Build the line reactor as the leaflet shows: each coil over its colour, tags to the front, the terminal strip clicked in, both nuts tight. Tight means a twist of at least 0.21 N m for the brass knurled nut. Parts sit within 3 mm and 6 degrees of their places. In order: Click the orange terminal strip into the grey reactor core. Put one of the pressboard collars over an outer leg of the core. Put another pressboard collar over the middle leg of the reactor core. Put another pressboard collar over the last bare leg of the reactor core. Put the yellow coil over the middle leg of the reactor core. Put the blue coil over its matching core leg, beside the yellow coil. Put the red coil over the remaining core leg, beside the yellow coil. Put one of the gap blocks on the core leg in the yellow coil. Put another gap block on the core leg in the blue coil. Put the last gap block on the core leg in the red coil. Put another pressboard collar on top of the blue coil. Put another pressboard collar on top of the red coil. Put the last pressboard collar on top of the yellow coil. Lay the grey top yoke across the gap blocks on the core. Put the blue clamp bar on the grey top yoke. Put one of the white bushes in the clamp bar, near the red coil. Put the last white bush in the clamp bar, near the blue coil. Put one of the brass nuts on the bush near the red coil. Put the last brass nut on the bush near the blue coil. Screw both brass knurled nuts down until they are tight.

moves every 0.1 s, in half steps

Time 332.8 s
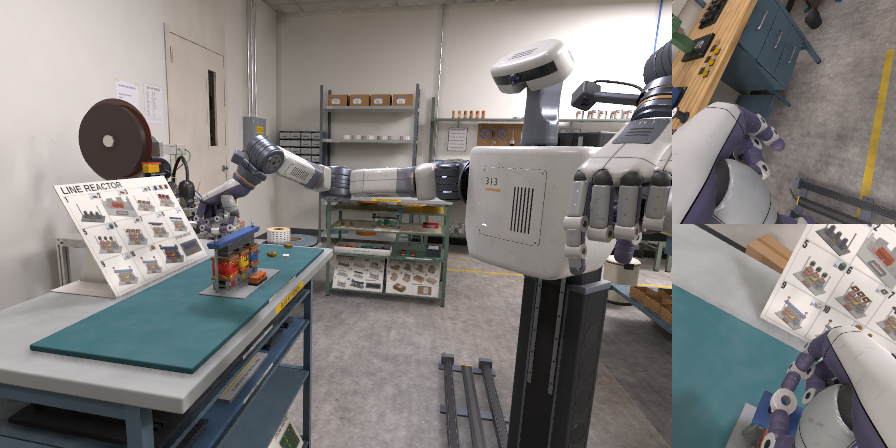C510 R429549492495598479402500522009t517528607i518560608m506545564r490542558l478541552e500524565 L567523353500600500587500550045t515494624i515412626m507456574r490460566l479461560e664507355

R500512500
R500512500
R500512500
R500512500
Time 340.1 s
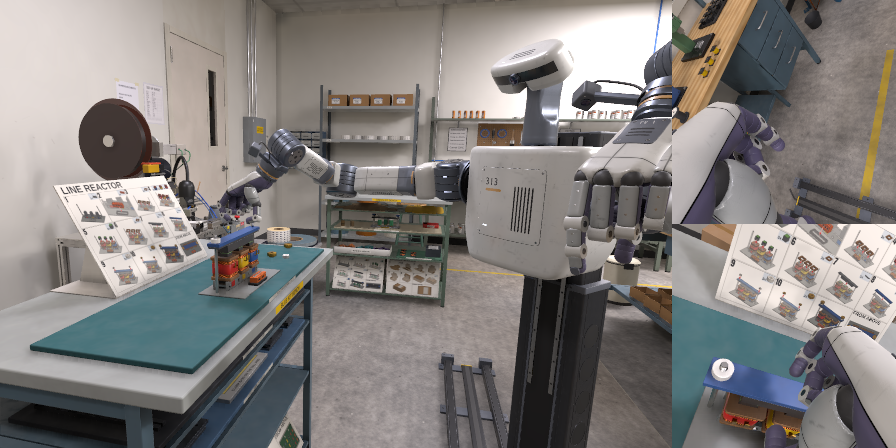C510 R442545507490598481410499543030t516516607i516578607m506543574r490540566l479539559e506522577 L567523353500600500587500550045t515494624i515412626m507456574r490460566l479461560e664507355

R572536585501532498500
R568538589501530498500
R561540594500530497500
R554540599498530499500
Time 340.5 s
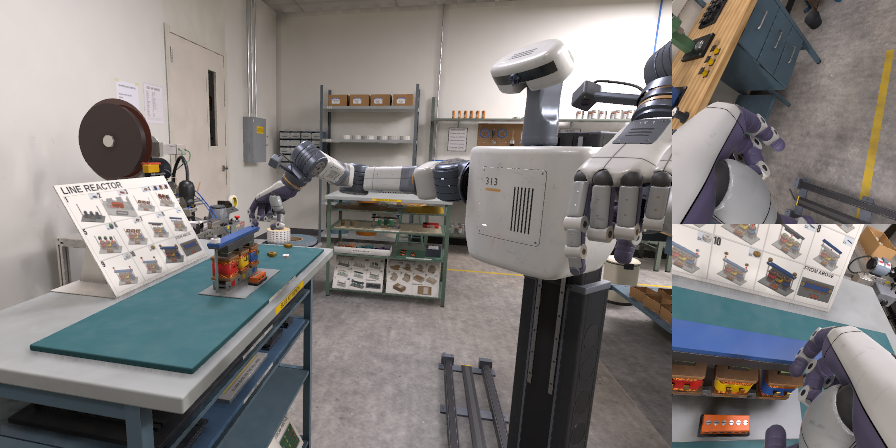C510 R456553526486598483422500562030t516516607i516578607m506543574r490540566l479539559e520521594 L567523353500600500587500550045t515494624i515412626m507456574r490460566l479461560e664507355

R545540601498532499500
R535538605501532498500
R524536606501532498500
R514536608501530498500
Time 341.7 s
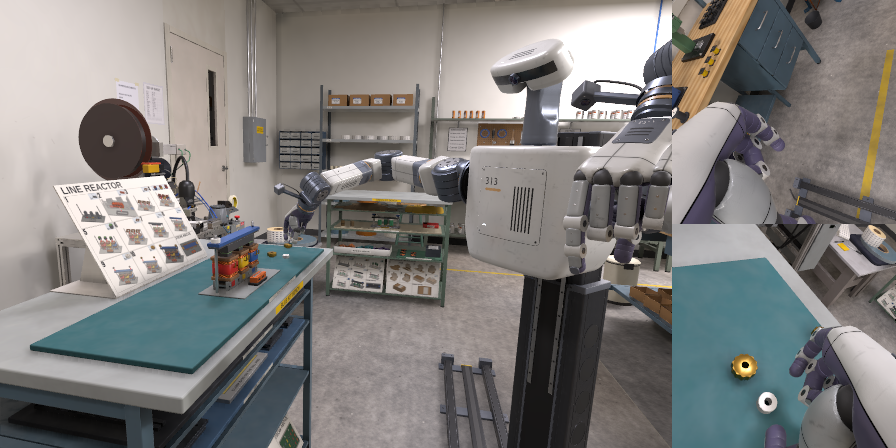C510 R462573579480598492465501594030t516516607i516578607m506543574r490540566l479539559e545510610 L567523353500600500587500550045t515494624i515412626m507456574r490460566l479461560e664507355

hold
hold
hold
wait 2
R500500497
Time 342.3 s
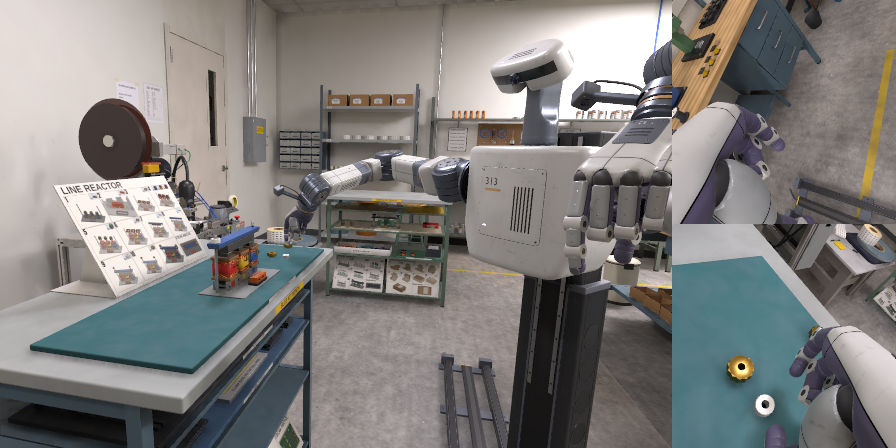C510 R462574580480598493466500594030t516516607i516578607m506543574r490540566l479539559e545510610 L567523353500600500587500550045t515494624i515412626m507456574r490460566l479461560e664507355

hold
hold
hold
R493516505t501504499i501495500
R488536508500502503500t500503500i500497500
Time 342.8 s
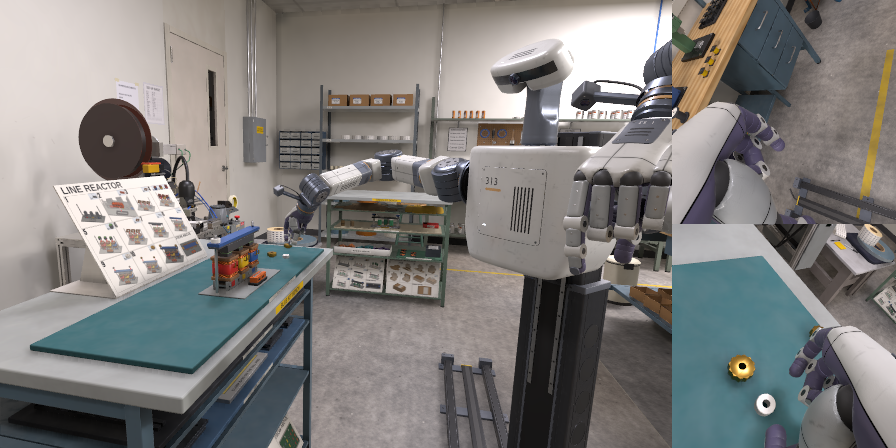C510 R462574580480598493466500594029t516517607i516577608m506543574r490540566l479539559e544510610 L567523353500600500587500550045t515494624i515412626m507456574r490460566l479461560e664507355

R489552509t500510498i501490497m500500498r500500498l500500498
R493554505t500502500i500498500m500501500r499500500l501500500
R499546502t501507498i501493498m500500498r500500499l500500499
R500532500t500497501i499503502m500500501r500500501l500500501
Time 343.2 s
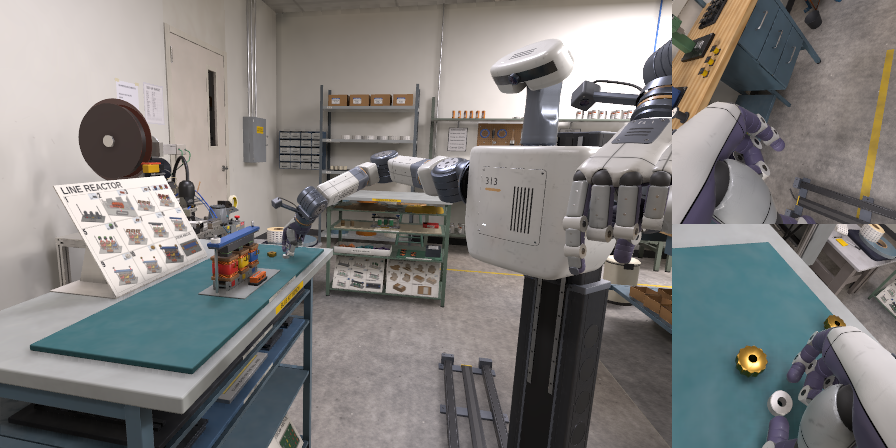C510 R460584581479598493467500594019t516523606i517570606m506544573r490540565l479539559e541512609 L567523353500600500587500550045t515494624i515412626m507456574r490460566l479461560e664507355

R502518501r500500501
R500506500t500496501i499504501
hold
hold
Rt501506500i501494500
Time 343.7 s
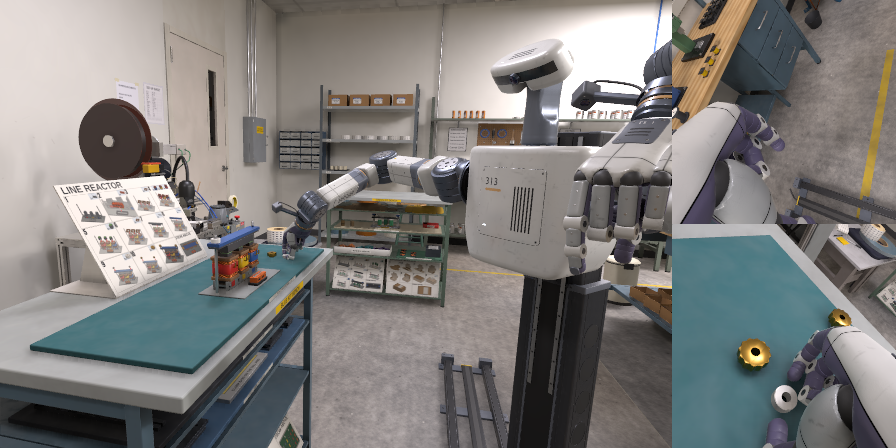C510 R460586581479597493467500594023t516521606i516573607m506544574r490540566l478539559e541512608 L567523353500600500587500550045t515494624i515412626m507456574r490460566l479461560e664507355

Rt501512500i501488500
Ri501489500
Rt501507500i501495500
Rt500498500i500500499
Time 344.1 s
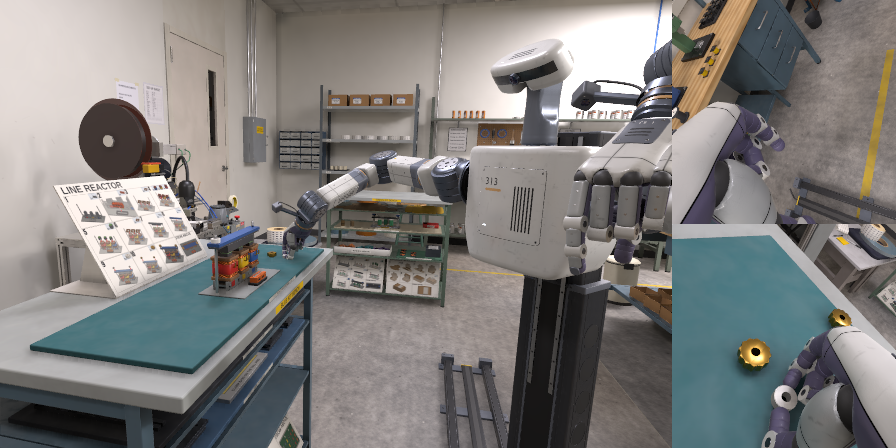C510 R460586581479597493467500594008t517530607i518564608m506543574r490540566l478539559e541512608 L567523353500600500587500550045t515494624i515412626m507456574r490460566l479461560e664507355

Rt500495498i501497498m500500498r500500498l500500499
Rt499496498m500500497r500500497l501500497
Rt500501499i501494499m500500497r500500497
R500496500m500500497r500500497l501501497
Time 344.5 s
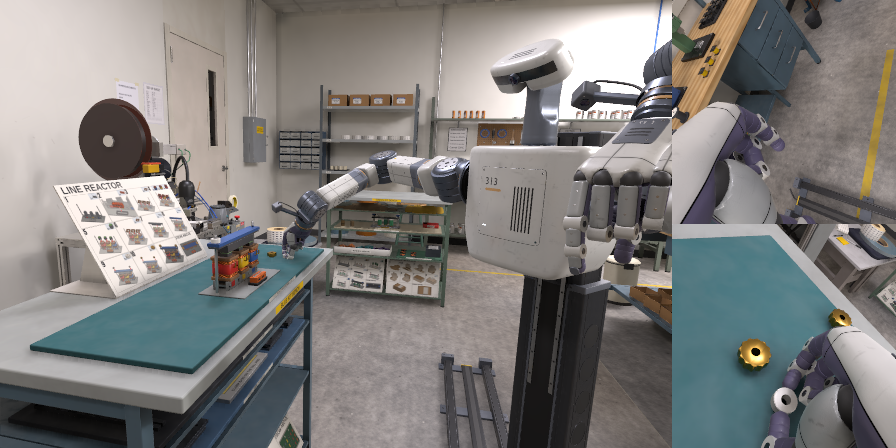C510 R460586581479597493467500594011t517526606i519561607m506544571r490540563l479539557e541512608 L567523353500600500587500550045t515494624i515412626m507456574r490460566l479461560e664507355

R500478500m500500497r500500497
R498452499t500503499i500496499m500500497r500500497l500500498
R494420489m500500497r500500497l500500498
R489400479500498500500m500500497r500501498
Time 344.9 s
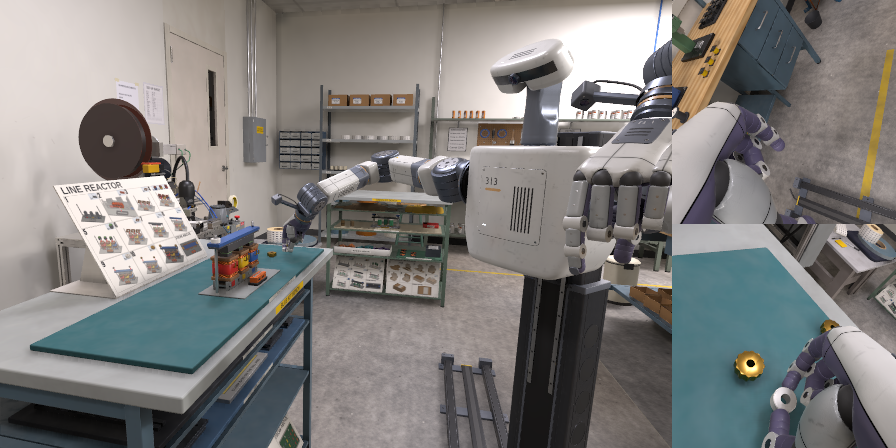C510 R460578580479597493467500594009t517529606i518561608m506544567r490540560l479540554e542511609 L567523353500600500587500550045t515494624i515412626m507456574r490460566l479461560e664507355

R481392464500484500500i501495498l500501498
R473394452500468500500m500501498r500501499
R465402440500448500500
R459408429500432500500r499501499
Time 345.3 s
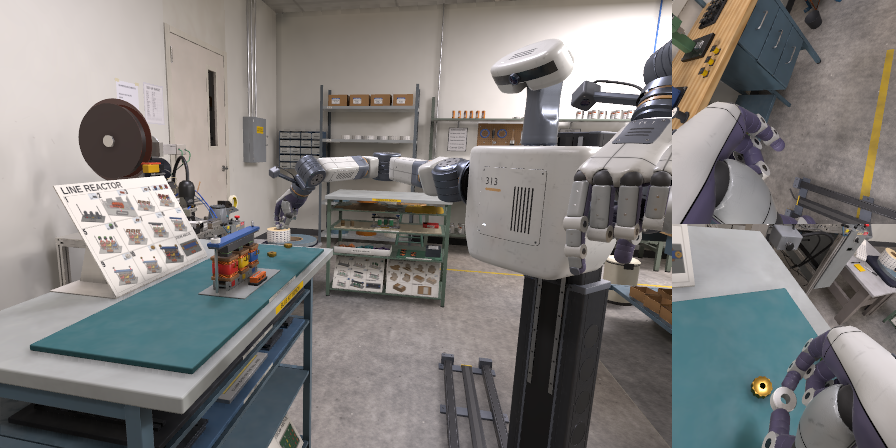C510 R455558572480597489450500587009t517529606i518561608m506544565r490541558l478541552e542511609 L567523353500600500587500550045t515494624i515412626m507456574r490460566l479461560e664507355

R452418421500424500500
R451426417500422500500
R448448411500424500500
R449470413500426500500
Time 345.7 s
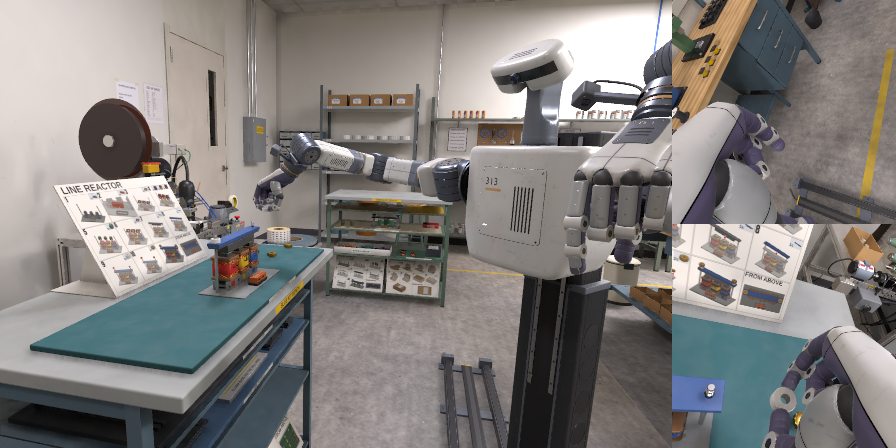C510 R446544556488598481414500552009t517529606i518561608m506545564r490542558l478541552e536514606 L567523353500600500587500550045t515494624i515412626m507456574r490460566l479461560e664507355

R462508437500440500500
R480534469499458502500
R495536493499478502500
hold
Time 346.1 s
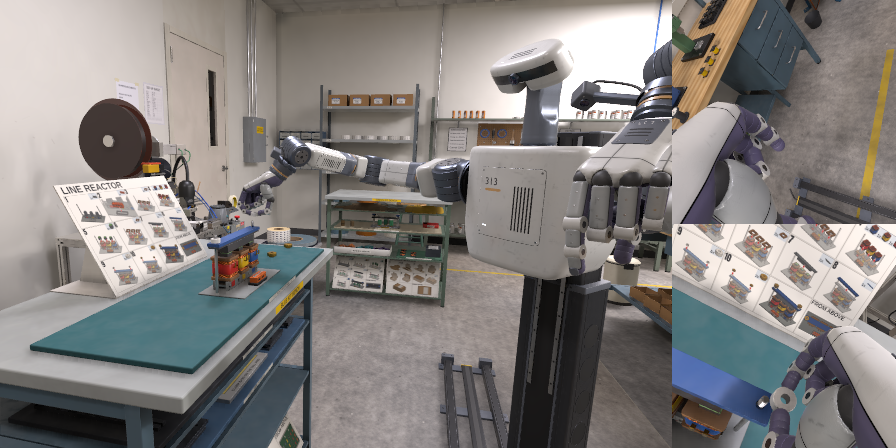C510 R442547547495598479403500523009t517529606i518561608m506545564r490542558l478541552e532515604 L567523353500600500587500550045t515494624i515412626m507456574r490460566l479461560e664507355

R502504501
hold
hold
hold
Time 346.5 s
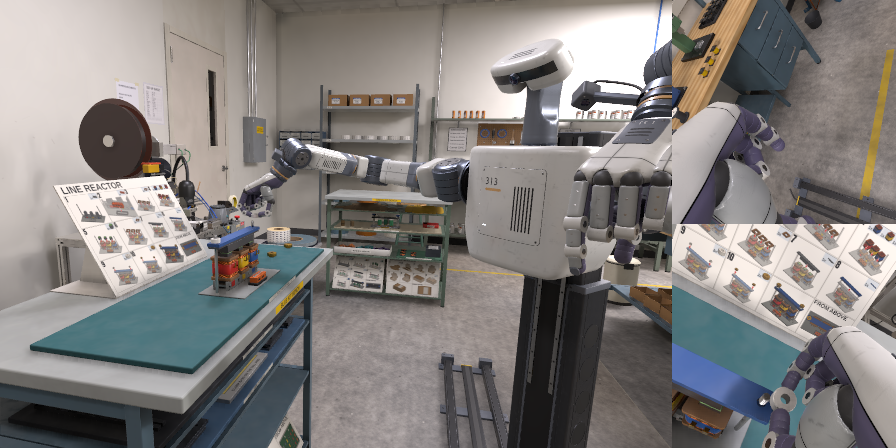C510 R442548547494597478403499522009t517529606i518561608m506545564r490542558l478541552e533515604 L567523353500600500587500550045t515494624i515412626m507456574r490460566l479461560e664507355

hold
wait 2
R498500496
R495502493
R495502490501500498500
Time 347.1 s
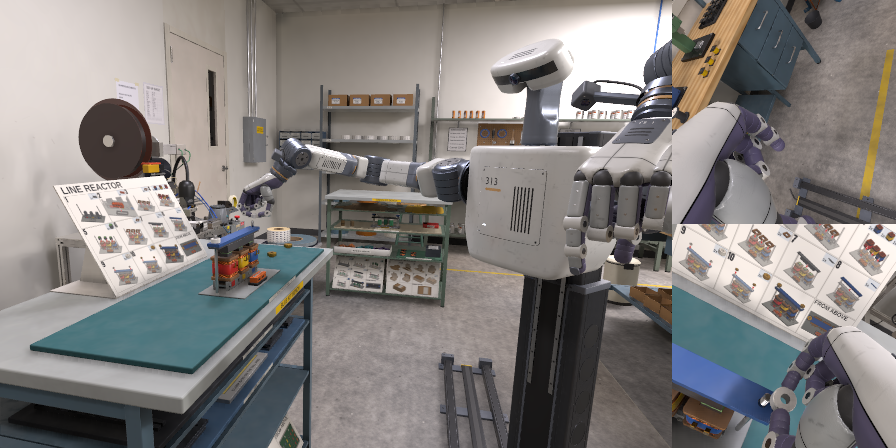C510 R442548546494597478403499522009t517529606i518561608m506545564r490542558l478541552e532515604 L567523353500600500587500550045t515494624i515412626m507456574r490460566l479461560e664507355

R495502490
R495500490
R495502490
hold
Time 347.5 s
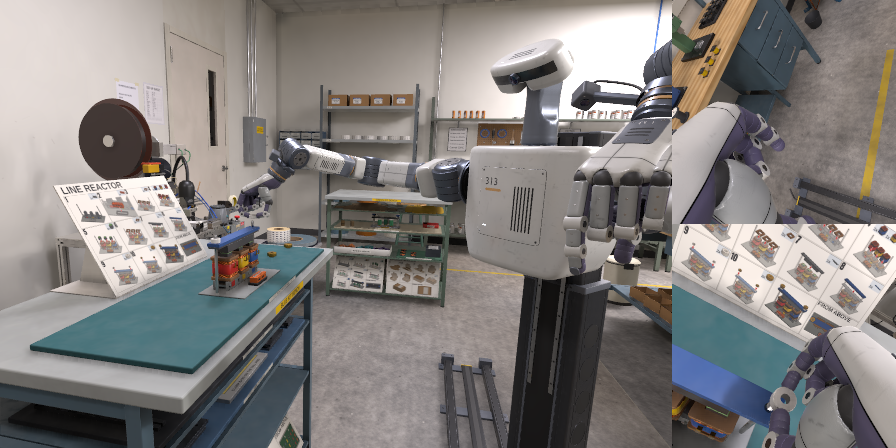C510 R441548544495598479403500522009t517529606i518561608m506545564r490542558l478541552e530516602 L567523353500600500587500550045t515494624i515412626m507456574r490460566l479461560e664507355

R498502496
R498504499
R498508499
R500510500
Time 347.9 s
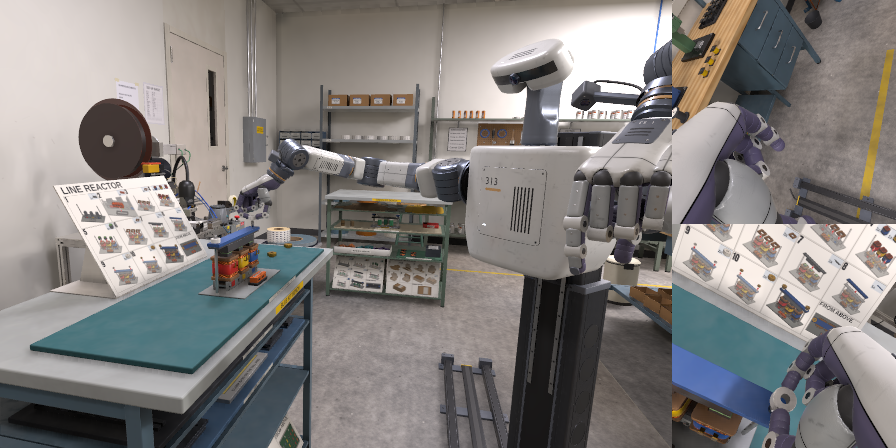C510 R440549544495598479403500522009t517529606i518561608m506545564r490542558l478541552e530516602 L567523353500600500587500550045t515494624i515412626m507456574r490460566l479461560e664507355

R500512500500498500500
R502510501
R502512501
R500510500
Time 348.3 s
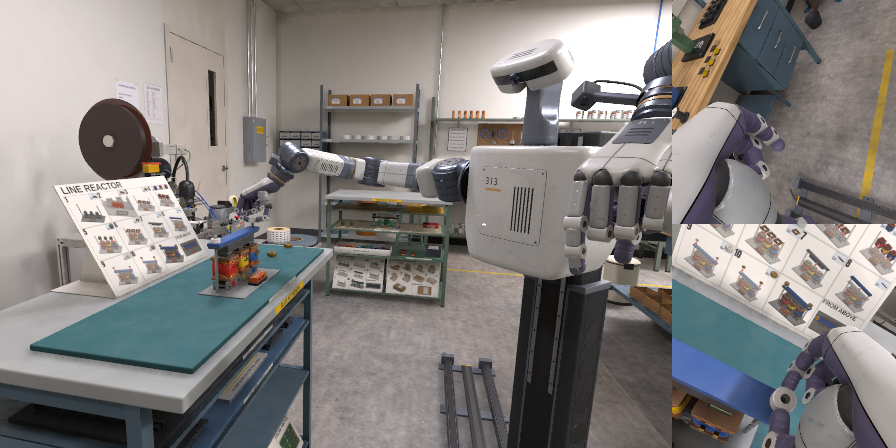C510 R440551544495598479402500522009t517529606i518561608m506545564r490542558l478541552e530516602 L567523353500600500587500550045t515494624i515412626m507456574r490460566l479461560e664507355

R498510499
R498510499
R500512500
R502512501
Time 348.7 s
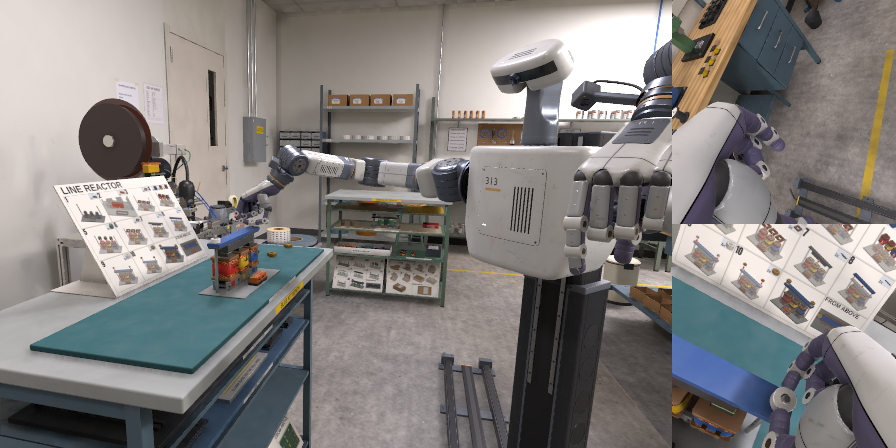C510 R440553544495598479402500522009t517529606i518561608m506545564r490542558l478541552e530516602 L567523353500600500587500550045t515494624i515412626m507456574r490460566l479461560e664507355

R502510501
R500506500i501494497
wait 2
Rt500501500i501497499
Rt500501500i500500501
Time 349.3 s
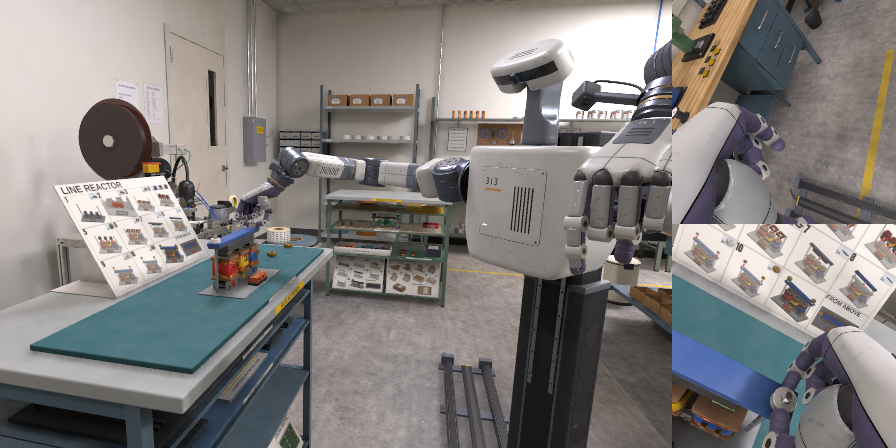C510 R440554544495598479402500522009t517529607i518561608m506545564r490542558l478541552e531516603 L567523353500600500587500550045t515494624i515412626m507456574r490460566l479461560e664507355

Rt500498500i500502500
Rt499495500i499504500
Rt499489501i498513499m500499502r500500502l500500502
Rt497485503i498517499m500499505r500500503
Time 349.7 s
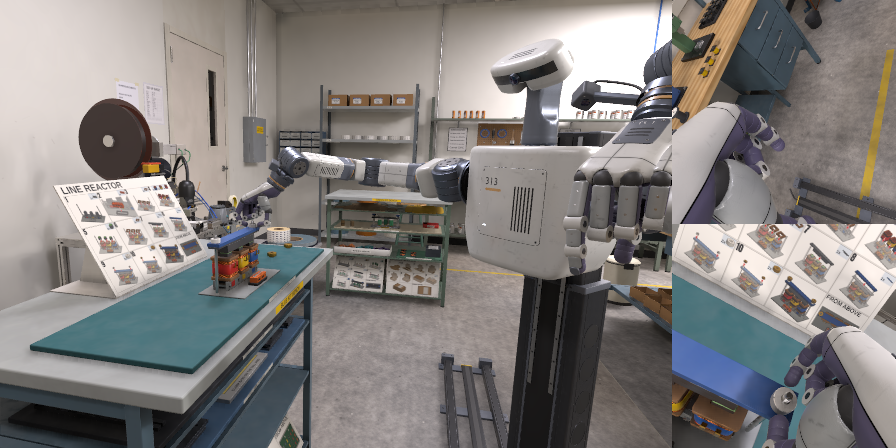C510 R440555544495598479402500522021t516521607i517570608m506544566r490542559l478541553e531516603 L567523353500600500587500550045t515494624i515412626m507456574r490460566l479461560e664507355

R500502500t497485503i498515499m500500506r500499504l501498505
Rt499496499i499506499m500500506r500500504
Rt501502498i500500501m500500505l500500503
Rt502504498i500498500r500500502l500500502
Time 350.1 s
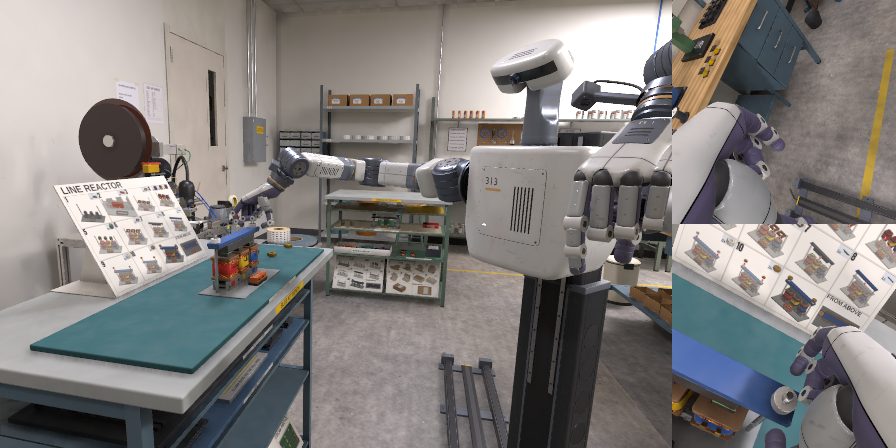C510 R440555544495598479402500522033t515514608i516579608m506544573r490542563l478540558e531516603 L567523353500600500587500550045t515494624i515412626m507456574r490460566l479461560e664507355

Rr500500502l500500502
hold
R502490504r500499501
R504474511
R508478531r500499501
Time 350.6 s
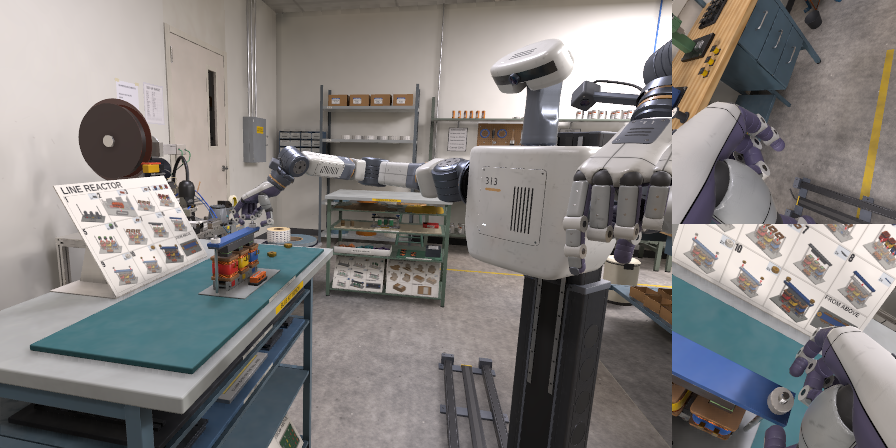C510 R441553545495598479402500522031t516515607i516578607m506544574r490541565l478539559e531516603 L567523353500600500587500550045t515494624i515412626m507456574r490460566l479461560e664507355

R515502559
R524530582503508497500
R526544592508522497500e550484528
R526548589515536495500
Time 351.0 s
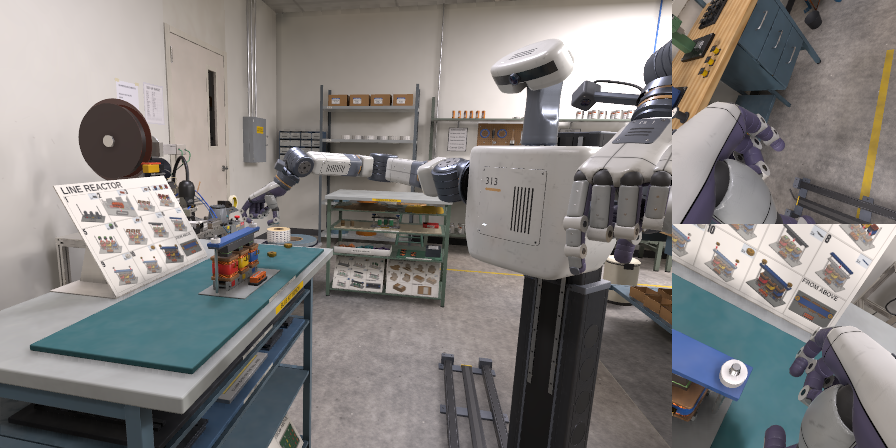C510 R444556558495598481404501527031t516515607i516578607m506544574r490540566l478539559e540512608 L567523353500600500587500550045t515494624i515412626m507456574r490460566l479461560e664507355

R523552586518544495500
R522552584519546490500
R521554579518546489500
R518550567515540489500
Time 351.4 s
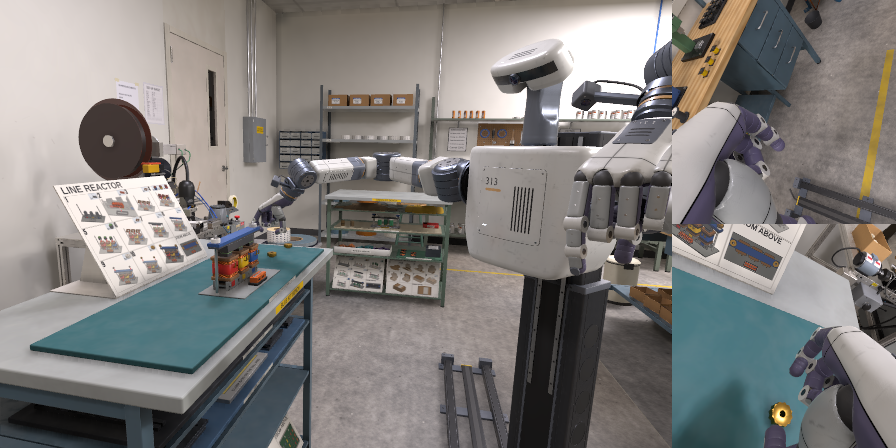C510 R448566575497600494416501554031t516515607i516578607m506544574r490540566l478539559e542511609 L567523353500600500587500550045t515494624i515412626m507456574r490460566l479461560e664507355

R513544549512530492500
R507532528508520494500
R502516513
hold
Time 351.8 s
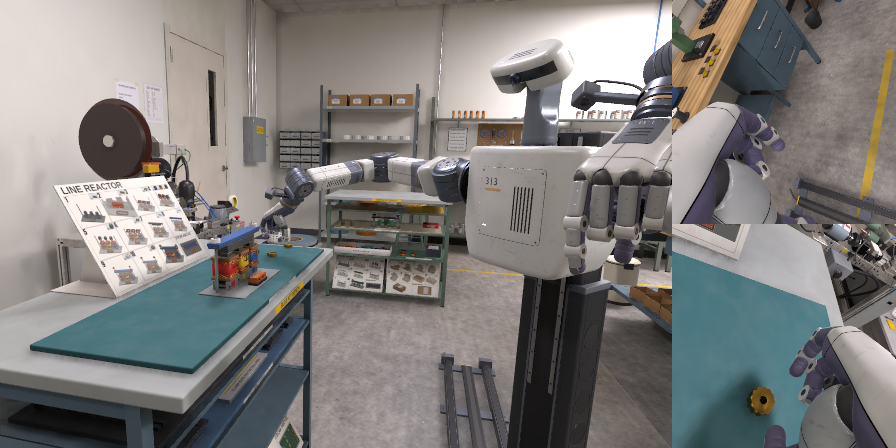C510 R450573582501600500425501566031t516515607i516578607m506544574r490540566l478539559e540512608 L567523353500600500587500550045t515494624i515412626m507456574r490460566l479461560e664507355

hold
hold
R496518505502500501500
R491538508
R491556508
